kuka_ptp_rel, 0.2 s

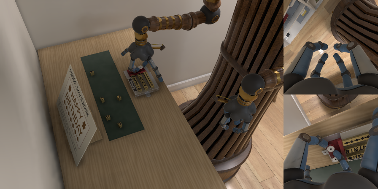R joints -18 -17 16 121 5 -105 -18, 407 -260 840, 0 0 -100, 93 36 0, 31, tips 0 -25 162, 144 0 159, 0 26 162, -142 0 161. L joints -5 -50 1 137 1 -87 94, 177 240 834, 0 0 -100, -1 -100 0, 34, tips 0 27 179, 27 0 179, 0 -27 178, -27 0 179. Torso joints 519. Base. Camera 826 638 1844, -27 -57 -78, -91 42 0

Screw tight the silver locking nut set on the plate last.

R: PTP_REL {A1 0.12, A2 0.51, A3 0.19, A4 2.09, A5 -0.03, A6 -2.59, A7 -0.15}
R: GRIP(32.6)
R: SET_ring({ring_x -2.6, ring_y 0.0, ring_z -1.8})
L: GRIP(34.5)
